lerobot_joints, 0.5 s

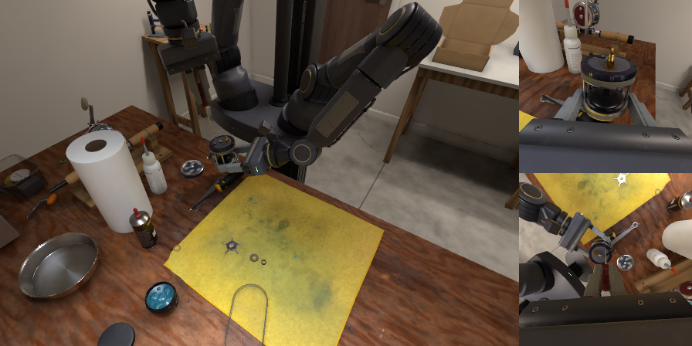R joints -66 51 -60 59 32 96 138, 451 77 275, -5 14 -99, 87 -48 -12, 11. L joints 42 34 27 125 65 41 27, 412 99 73, 30 -89 -34, -95 -32 0, 69. Torso joints 529. Base. Camera 863 514 594, -60 -41 -69, -56 83 0
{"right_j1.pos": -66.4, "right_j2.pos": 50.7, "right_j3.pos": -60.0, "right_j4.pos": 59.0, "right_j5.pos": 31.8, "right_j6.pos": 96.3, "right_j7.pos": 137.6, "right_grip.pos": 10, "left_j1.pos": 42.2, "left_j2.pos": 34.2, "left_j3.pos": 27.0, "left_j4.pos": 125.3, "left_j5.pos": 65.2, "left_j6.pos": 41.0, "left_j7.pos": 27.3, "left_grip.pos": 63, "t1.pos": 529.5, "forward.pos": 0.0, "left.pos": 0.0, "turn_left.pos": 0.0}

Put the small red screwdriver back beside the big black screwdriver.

{"right_j1.pos": -66.3, "right_j2.pos": 49.7, "right_j3.pos": -60.3, "right_j4.pos": 58.7, "right_j5.pos": 31.1, "right_j6.pos": 97.3, "right_j7.pos": 137.3, "right_grip.pos": 0, "left_j1.pos": 42.2, "left_j2.pos": 34.2, "left_j3.pos": 27.0, "left_j4.pos": 125.2, "left_j5.pos": 65.2, "left_j6.pos": 41.2, "left_j7.pos": 27.3, "left_grip.pos": 54, "t1.pos": 529.6, "forward.pos": 0.0, "left.pos": 0.0, "turn_left.pos": 0.0}
